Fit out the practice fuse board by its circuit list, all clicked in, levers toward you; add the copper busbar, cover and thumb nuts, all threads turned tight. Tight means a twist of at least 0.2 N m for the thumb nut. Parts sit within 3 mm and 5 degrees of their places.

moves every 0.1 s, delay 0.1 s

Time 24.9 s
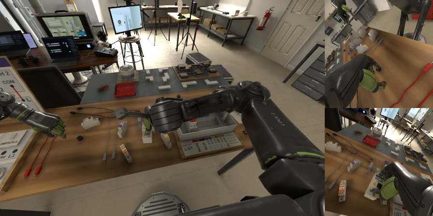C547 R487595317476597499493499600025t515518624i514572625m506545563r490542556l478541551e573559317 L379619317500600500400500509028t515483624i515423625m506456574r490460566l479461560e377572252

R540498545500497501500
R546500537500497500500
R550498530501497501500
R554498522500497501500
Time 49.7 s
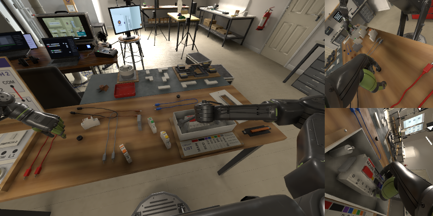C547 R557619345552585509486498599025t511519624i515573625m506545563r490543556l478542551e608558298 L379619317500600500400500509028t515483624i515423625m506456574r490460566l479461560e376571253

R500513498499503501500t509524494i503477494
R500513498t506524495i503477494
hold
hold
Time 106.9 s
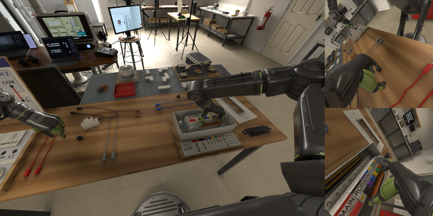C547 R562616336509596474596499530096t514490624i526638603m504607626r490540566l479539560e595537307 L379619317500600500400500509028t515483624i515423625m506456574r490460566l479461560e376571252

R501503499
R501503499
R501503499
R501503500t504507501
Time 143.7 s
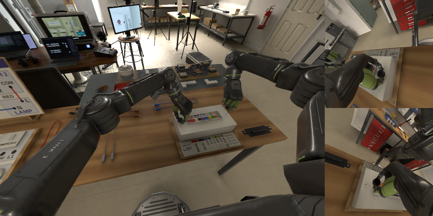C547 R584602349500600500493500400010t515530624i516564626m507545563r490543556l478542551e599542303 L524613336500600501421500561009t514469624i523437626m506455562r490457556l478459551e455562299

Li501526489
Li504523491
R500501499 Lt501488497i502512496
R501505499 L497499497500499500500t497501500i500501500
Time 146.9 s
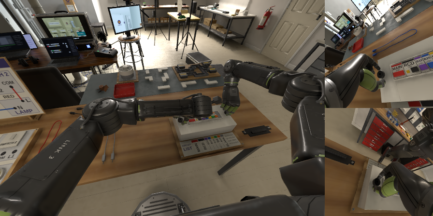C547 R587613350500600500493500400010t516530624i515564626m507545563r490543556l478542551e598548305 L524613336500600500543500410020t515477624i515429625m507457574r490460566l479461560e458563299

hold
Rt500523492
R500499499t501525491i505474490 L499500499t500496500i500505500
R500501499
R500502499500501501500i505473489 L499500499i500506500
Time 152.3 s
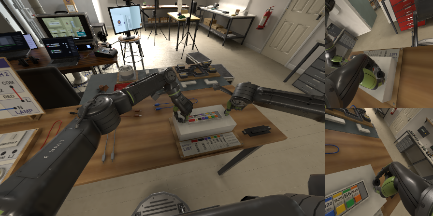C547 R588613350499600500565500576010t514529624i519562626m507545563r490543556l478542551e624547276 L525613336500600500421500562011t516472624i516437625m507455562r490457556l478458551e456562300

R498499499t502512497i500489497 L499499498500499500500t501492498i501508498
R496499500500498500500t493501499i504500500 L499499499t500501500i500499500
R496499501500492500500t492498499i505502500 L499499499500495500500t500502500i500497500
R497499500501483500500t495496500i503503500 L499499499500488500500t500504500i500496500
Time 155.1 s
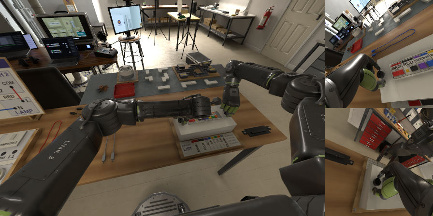C547 R588614350499600500491500400020t515523624i515571626m506543574r490540566l478539560e598549305 L525614336501600500543500410020t515478624i515429626m506456574r490460566l479461559e458563299

hold
hold
R500499499t500505500i500494500 Lt500495500i500506500
R500499499501501500500 L499499499500501499500
R500499498501503500500i500493500 L499499499500503499500t500495500i500506500
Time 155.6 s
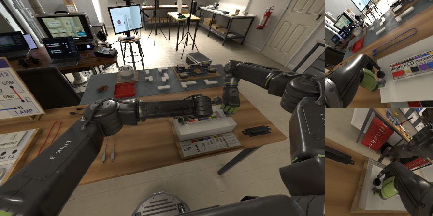C547 R588614350500600500493500400018t515524624i515570626m506543574r490540566l478539560e598548305 L524614336500600500543500410019t515477624i515430626m506456574r490460566l479461559e459563299

R500498498500507500500t500504500i500493499 L499499499500505500500t500495500i500506500
R499498499500515500500i500498499 L500499498500510500500i500502500
R499499499500524500500t500501500 L500499499500517500500t500495499i501507498e487494503
R499499499500535500500t501508498i502488497m500500499l500500499 L499499499501525500500t500487496i502517495m500500497r500500498l500499498
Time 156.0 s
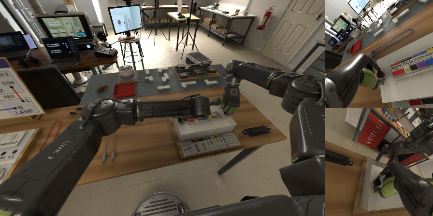C547 R588614350500600500481500402011t515528624i515566626m506543574r490540566l478539560e599549305 L525614336500600500536500407011t516472625i515434626m506456574r490460566l479461559e456563299

R499498499500544500500t502517495i503478494m500500497r500500497l501500497 L499499498500532500500t501478492i504525490r500500497l501500497
R499498499500548500500t503524491i505472489 L499499498500534500500t502475491i505525490m500500497l501499497
R500498499500549500500i505473489m500500497r500500497e527496475 L499499498500535500500t502475491i505527489m500500497r500500497l501499498e484500501
R500497499500550500500t503524491i505473489m500500497r500500497l501500498 L500498498500535500500m500500497r500500497l501500498e472497499
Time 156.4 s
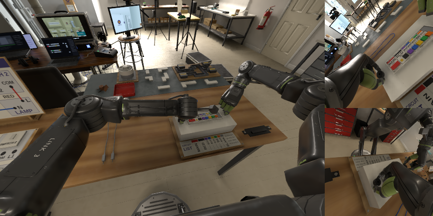C547 R588614350500600500429500429009t515530624i515564626m506543572r490540563l479539557e607551298 L524613336500600500494500400009t515470624i517436626m506456571r490460563l479461557e445561300

R500497499500549500500m500500497l501500498 L500499499500535499500t506475491m500500497l500500498
R500497499500549500500m500500497r500500497l500500498e529498461 L499498498500535499500i503526490m500500497r500500497l500500498e486501500
R500497499500550500500m500500497r500501497l500500498 L499498498500535500500e483497498
R500498499500549500500 L499499499500535500500m500500497r500499497l500499498
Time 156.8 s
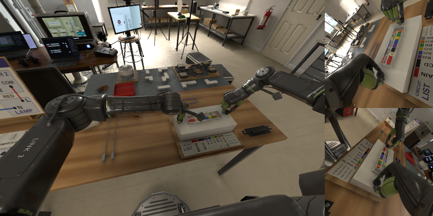C547 R588613350500600499400500495009t515530624i516564626m506544568r490540561l479539555e620549283 L525613336499600500445500417009t515470624i515436625m506456568r490460560l479460554e435560300

R499498499500548499500m500500497r500501497l500501498 L499499499500534500500
R499498498501545499500 L499499499500531499500m500500497l500499498
R499498498501540500500 L499499499500528499500m500499498r499499499
R499498498500537500500m500501498r500501499l500501499 L499499498500527500500
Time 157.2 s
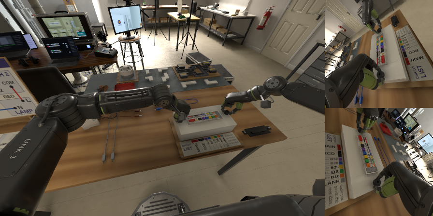C547 R588614350500600499416501554009t515529624i516563625m506544565r490541558l478540553e628549267 L525613336500600500415500448009t516471624i516437626m506456565r490459558l479459552e431560299

R499498499499536500500 L499499498500526501500
R499498499499536500500 L499499498500526500500m500500499r500499499l500499499
R499498498500536499500i504474490r500502499l500501499 L499499498500526500500
R499498498500537499500 L499499498501526500500
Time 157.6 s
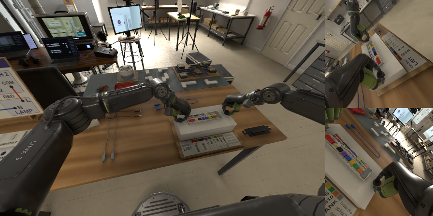C547 R588614350500600499462500593010t515529624i516563625m506545563r490542556l478541552e630550261 L525613336500600500401500489010t516471624i516437626m506455563r490458557l478459551e433564299

R499499499500538500500 L499499498501526500500e523500503
R499499499499542500500 L499499498500529501500e529492503
R499499499499546499500t508525491 L499499498500533501500
R498499499499544499500e486493534 L499499499500531500500
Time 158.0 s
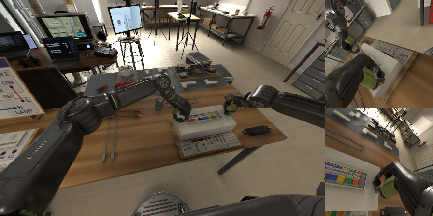C547 R588613350499600500518500598009t511530624i520563626m506545563r490543556l478542551e629550265 L525613336500600500404500528010t516471624i516437626m506455562r490458556l478458550e442564300

R498499498500537499500t510525491i500475489 L499499498500526500500
R498499499500522499500 L499499498501516500500
hold
R499498498499502500500i504476491
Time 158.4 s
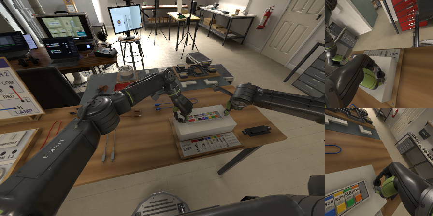C547 R588614350500600501564499577010t515529624i515562625m506545563r490543556l478542551e624548276 L524613336501600500421501561010t517471624i516437626m506455562r490458556l478458550e455563300

hold
R498499499t503521493i503481493 Lt501479493i503520492r500499500
R498499500499499500500t500508498i501492498 L499499498500499500500t500492498i501508498
R498498500499497500500t499499500i500501500 L499499499500498500500t500501500i500499500r500501500
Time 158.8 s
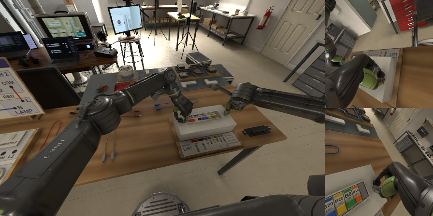C547 R588613350500600501565499576010t517529624i515563626m506545563r490543556l478542551e624548276 L524613336500600500421500562010t516471625i515437626m506455562r490458556l478458550e455563300

R498498500499490500500t500497500i500503500 L499499499500493500500t500503500i500497500r500501500
R498499499500481500500t500495500i500504500 L499499499500487500500t500504500i500495500e485499502
R499499499500468500500t500494500i500507499m500500502r500499502l500499501 L499499499501477500500t500506500i500492500m500500502r500501502l500501501
R500499498500457500500t499496500i500505500m500499507r500498506l501497503 L499499499501469500500t500504500i500494500m500502507r500501506l501502505
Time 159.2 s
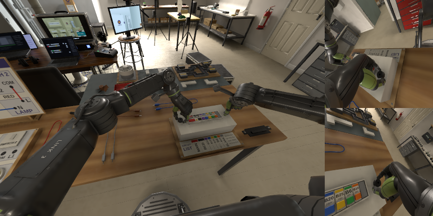C547 R587613351500600500553500585015t517525624i515566626m506545563r490543556l478542551e625548274 L525613336500600500416500553015t516475625i515434626m506455562r490458556l478458550e452563300

R500498498500455500500t499499500i500503500m500499509r500498504l501498506 L499499498500468499500t500501500i500498500m500501509r500500505l500502504
R500498498500459501500m500499507r500498507l501499504 L499498498500471499500t499499500m500501507r500501504l501502506
R500499499500463501500m500500502l500500502 L499498499500474499500m500499505r500500502e479490499
R500499500501464501500m500500502r500499505l500500502 L499499499500475499500m500500502r500500502l501500504
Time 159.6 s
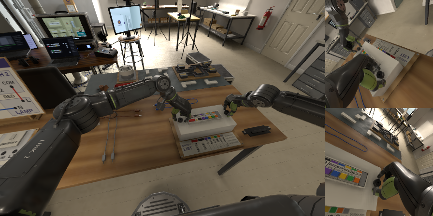C547 R587613351500600499501501600020t516522624i515571626m507543570r490541560l478540555e630550263 L525614336500600500401500517020t516478625i515429626m506457570r490459561l478460555e438562300

R500499499501464500500m500500502 L499499499500475500500m500500502r500500502l500500502
R500498499501465500500 L499499499500475500500r500500502
R499498499501464500500m500500502l500500502 L499498499500474499500r500500502l500500501
R499498499500462500500e493494520 L499499498500473499500r500500502e497493501
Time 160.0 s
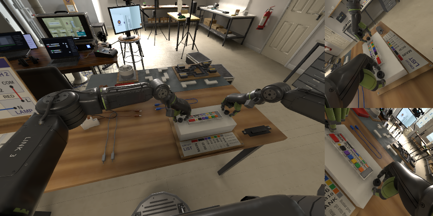C547 R588614350500600499451501587020t516522624i515571626m507543573r490540566l478540558e630550263 L525613336500600501402500480019t515477625i515429626m507457573r490459564l479461559e432556300

R499498499500460501500 L499499498500472500500e499508499
R498497500501455501500l501500501 L499499499499468500500
R498500498501449501500 L499499500500463499500e509507501
R498499498501445501500 L500498500501461500500
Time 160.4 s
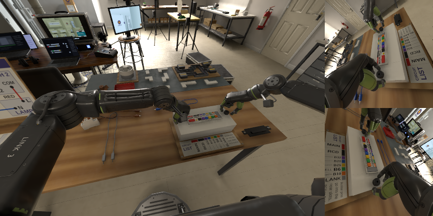C547 R588614351500600499408500539020t516522624i515571626m507543574r490540566l478539559e626549273 L524614336500600500422500438019t515477625i515429626m507457574r490459566l479461560e431557300

R498499498501444500500 L500498499500461500500
R498499498501444500500 L500499499500461500500e527513501
R499499498500444500500 L499500499500460500500
R499499499500443500500e461501538 L499499498500459500500
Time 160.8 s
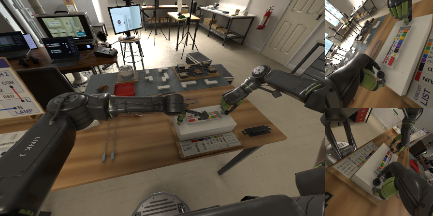C547 R588614350499600500408500460020t516522624i515571626m507543574r490540566l479539560e614550291 L524614336500600500468500405019t515477625i515429626m507457574r490459566l479461560e439560300

R499500498501444499500 L499499498500460500500
R499498498501448499500 L500499498500463500500
R500499498500455499500e480495514 L500499498500468500500e533498497
R500499498500469499500 L500499498500479500500
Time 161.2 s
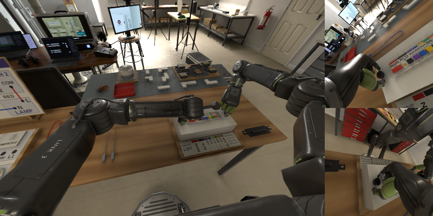C547 R588614350499600500458500409020t516522624i515571626m507543574r490540566l479539560e601550303 L524614336500600500519500402019t515477625i515429626m507457574r490459566l479461560e453564299

R500498498500486499500 L499498499501491500500
hold
R499499499
hold
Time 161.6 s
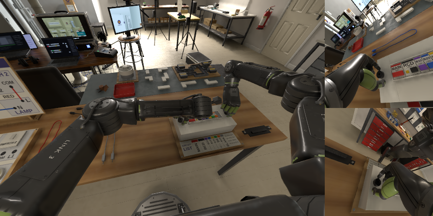C547 R588613350499600500493500400020t516522624i515571626m507543574r490540566l479539560e598548305 L525613336500600501544501410019t515477625i515429626m507457574r490459566l479461560e459562299

hold
hold
L498499499
hold
hold
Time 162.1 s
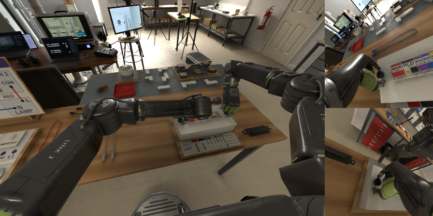C547 R588613350500600500493500400020t516522624i515571626m507543574r490540566l479539560e598548305 L524613336500600501543501410019t515477625i515429626m507457574r490459566l479461560e458562299

Rt499501500i500498500 Lt500498500i500502500
Rt499505500i500494500 Lt500494500i500506500
R499498499501501500500 L499500499500501500500
R499498499501504500500t500505500i500494500 L499500498500502500500t500494500i500506500
R499498498500507500500t500504500i500498500 L499499498500504500500t500499500i500506500
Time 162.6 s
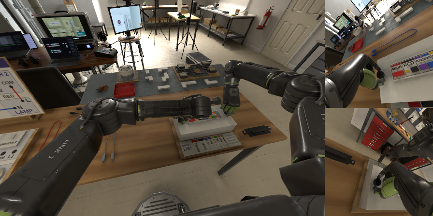C547 R588613350500600500492500400014t515527624i515567626m507543574r490540566l479539560e598548305 L524614336500600501542500409012t515473625i515434626m507457574r490459566l479461560e458562299

R499499498499514500500t500504500 L499499499500510500500t500498499i500503499
R499499499500523500500t500499500i500496499 L499499499500517500500t501489497i502512496m500500499r500500499l500500499
R499499499500535499500t501508498i501487497m500501499r500500499l500500499 L499499499500525500500t501479493i503520492m500500497r500500497l501500497
R500498499500544500500t502518494i503478493m500500497r500500497l500500497e518503487 L500498499500532500500t501473491i504525490
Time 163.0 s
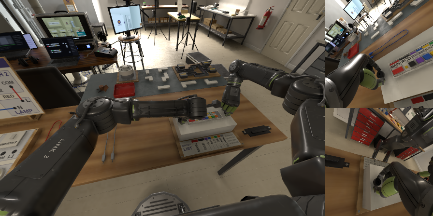C547 R588613350500600500472500404011t514529625i515567626m507543574r490540566l479539560e600549304 L524614336500600500529500404011t516472625i515436626m507457574r490459566l479461560e454562300

R499498499500548500500t503525491i505472489 L500498498500535500500m500500497r500500497
R499498499500549500500m500500497r500500497l501500497 L499498498500535500500t502475491m500500497r500500497l500500497
R500497499500550500500i505473489m500500497r500500497l501500498e531498468 L499498499500534500500m500500497e484500501
R500497499500550500500m500500497l500500498 L499498499500534500500i505525490m500500497r500500497e476496499
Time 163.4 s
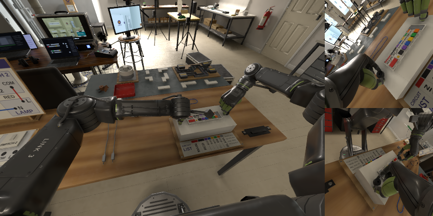C547 R588614350500600500413500451009t515530624i515564626m507543571r491540563l479540556e610551295 L524615336500600500474500403009t515470624i515436625m507457569r490460561l479461556e442561300

R499497499500549500500m500500497r500500497l500500498 L499498498500535499500t502475491m500500497r500500497l501499498
R499497499500549500500m500500497r500500497l500500498 L499498498500536499500
R499497499500549500500 L501498498500535499500t507476491m500500497r500499497l500499498
R499497499500549500500m500500497r499501498l500501498 L501498498500534500500t512477492i493523490
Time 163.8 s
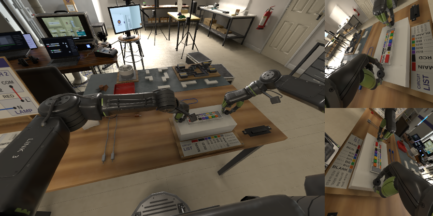C547 R588614350500600499402500521009t515530624i516564626m507544567r491540559l479540554e623549279 L524614336500600500430500429005t508468623i527440625m507457566r491460559l479460553e432559299

R499497499501545500500 L500497498500532500500t514477491i493523489m500499498l500499498
R499497499501540500500 L500497497500529500500t515476491r499499499l500499499
R499498499500538500500t503525491m500501498r500501499l500501499 L500498497500527500500t517476491i493524488m500499499
R499498499499537500500 L498498499500526500500i503523491m500499499r499499499
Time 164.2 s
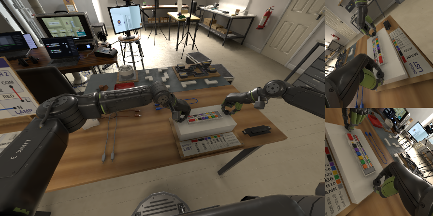C547 R588614350500600500429500571009t515529624i516563625m507544565r490540558l479541552e629550265 L525614336500600500408500462009t512471624i517437625m507456564r490459557l479459551e431560299

R499498498499536499500 L499498498500525500500t506474490i504522491r500499499
R499498498500536499500i504475490r500501499 L499499496500525500500t501475491i503523491
R499498499500536500500 L499499495500526501500
R499498499500537500500e496495513 L499499496500527501500e525500503
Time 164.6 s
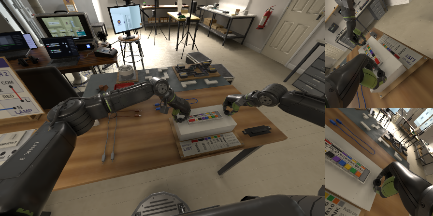C547 R588614350500600500481500598009t514529624i515563625m507545563r490541557l478542552e630551261 L524613336501600501400501503009t522470624i515436625m507455563r490457556l478459551e435564299

R499498499500542499500r500501499l500500499 L499499496499530501500t499476491i504525490e530491503
R499498499499546499500 L499498497499532501500e538491502
R499498499499544499500 L499498497500531501500
R499498499500537499500 L498498496500527500500t498476491
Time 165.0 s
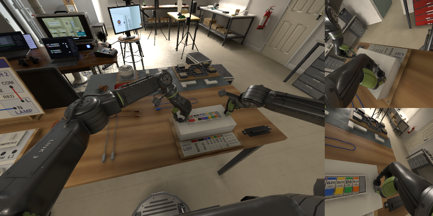C547 R587614350499600500542500591009t513529624i515563625m507545563r490542556l478542551e627549268 L525614336500600500411500545009t521470624i515436625m507455563r490457556l478459551e446563300

R499498499500523499500 L498498496500516500500
L498498497500506501500
hold
R499498499t506526491
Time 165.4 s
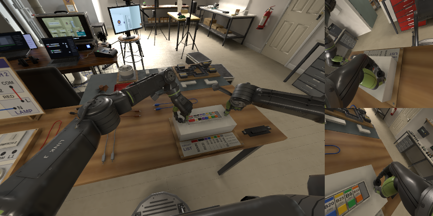C547 R587614350499600501565500576009t513530624i516563625m507545563r490542556l478542551e624548276 L525614336501600500421501562010t519470624i515436625m507455563r490457556l478459551e455563299

Rt505521493i503479493 Lt499480494i504520493
Rt502508498i501492498 Lt499492498i501508498
R499498499499498500500t500499500i500501500 L499498498500498500500t501501500i500499500
R499498499500490500500t499497500i500503500 L499499498500493500500t501502500i499497500
